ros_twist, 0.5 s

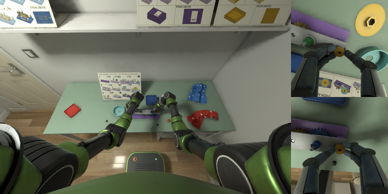R 532 -122 876, 1 -1 -100, 23 -97 1, 18, tips 0 -19 145, 12 16 146, -12 16 147. L 533 125 876, 1 -1 -100, -23 97 -1, 18, tips 0 20 145, 12 -17 146, -12 -15 146. Base. Head 0 57. Camera 104 1 1796, 54 0 -84, 0 -100 0

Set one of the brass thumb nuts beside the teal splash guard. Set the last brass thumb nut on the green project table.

right_twist: {linear: {x: 0.001, y: -0.001, z: 0.002}, angular: {x: 0.00, y: 0.01, z: 1.99}}
right_gripper: {position: 0.003}
right_thumb: {thumb_x: 0.000, thumb_y: 0.000, thumb_z: 0.000}
right_index: {index_x: 0.000, index_y: 0.000, index_z: 0.000}
right_middle: {middle_x: 0.000, middle_y: 0.000, middle_z: 0.000}
left_twist: {linear: {x: 0.001, y: -0.003, z: 0.000}, angular: {x: -0.01, y: 0.01, z: 2.00}}
left_gripper: {position: 0.004}
left_thumb: {thumb_x: 0.000, thumb_y: 0.000, thumb_z: 0.000}
left_index: {index_x: 0.000, index_y: 0.000, index_z: 0.000}
left_middle: {middle_x: 0.000, middle_y: 0.000, middle_z: 0.000}
cmd_vel: {linear: {x: -0.001, y: 0.000}, angular: {z: 0.001}}
head: {pan: 0.00, tilt: 0.00}
